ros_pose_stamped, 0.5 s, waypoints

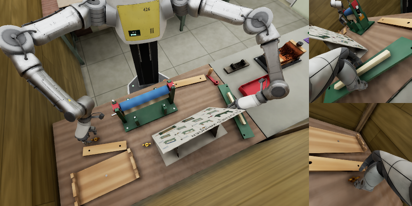R 655 -372 884, 1 0 -100, 83 -55 0, 21, tips 14 25 134, 17 77 136, 6 47 80, -11 43 72. L 614 484 877, 0 0 -100, -5 100 0, 55, tips 12 -14 134, 25 -85 135, 7 -86 135, -11 -86 131. Base. Camera 896 -8 1687, -44 2 -90, 15 99 -5
right_pose: {position: {x: 0.6546, y: -0.3723, z: 0.8842}, orientation: {x: 0.881, y: 0.473, z: 0.003, w: 0.000}}
right_gripper: {position: 0.0210}
right_thumb: {thumb_x: 0.0143, thumb_y: 0.0246, thumb_z: 0.1344}
right_index: {index_x: 0.0167, index_y: 0.0769, index_z: 0.1360}
right_middle: {middle_x: 0.0065, middle_y: 0.0466, middle_z: 0.0800}
right_ring: {ring_x: -0.0108, ring_y: 0.0434, ring_z: 0.0715}
left_pose: {position: {x: 0.6137, y: 0.4835, z: 0.8767}, orientation: {x: 0.025, y: -1.000, z: -0.002, w: 0.000}}
left_gripper: {position: 0.0555}
left_thumb: {thumb_x: 0.0125, thumb_y: -0.0136, thumb_z: 0.1342}
left_index: {index_x: 0.0247, index_y: -0.0850, index_z: 0.1353}
left_middle: {middle_x: 0.0066, middle_y: -0.0856, middle_z: 0.1351}
left_ring: {ring_x: -0.0114, ring_y: -0.0856, ring_z: 0.1313}
base: {forward: 0.0000, left: 0.0000, turn_left: 0.000}

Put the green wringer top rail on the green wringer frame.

right_pose: {position: {x: 0.6547, y: -0.3722, z: 0.8840}, orientation: {x: 0.881, y: 0.473, z: 0.003, w: 0.000}}
right_gripper: {position: 0.0209}
right_thumb: {thumb_x: 0.0147, thumb_y: 0.0246, thumb_z: 0.1345}
right_index: {index_x: 0.0166, index_y: 0.0768, index_z: 0.1360}
right_middle: {middle_x: 0.0064, middle_y: 0.0468, middle_z: 0.0803}
right_ring: {ring_x: -0.0108, ring_y: 0.0434, ring_z: 0.0722}
left_pose: {position: {x: 0.5936, y: 0.4994, z: 1.0655}, orientation: {x: -0.110, y: -0.994, z: -0.002, w: 0.003}}
left_gripper: {position: 0.0407}
left_thumb: {thumb_x: 0.0145, thumb_y: -0.0576, thumb_z: 0.1212}
left_index: {index_x: 0.0228, index_y: -0.0580, index_z: 0.1292}
left_middle: {middle_x: 0.0063, middle_y: -0.0736, middle_z: 0.1322}
left_ring: {ring_x: -0.0113, ring_y: -0.0794, ring_z: 0.1305}
base: {forward: -0.0001, left: -0.0003, turn_left: 0.000}
